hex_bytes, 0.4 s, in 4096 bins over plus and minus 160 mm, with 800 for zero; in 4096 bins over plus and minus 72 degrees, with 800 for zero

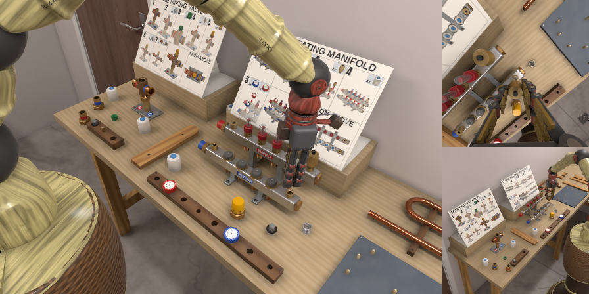R 178 607 602, 0 100 0, 8 0 -100, 31. Base. Camera 760, 0 65 76, 100 0 0

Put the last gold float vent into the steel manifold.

84A8038C4800800800FF3800800800
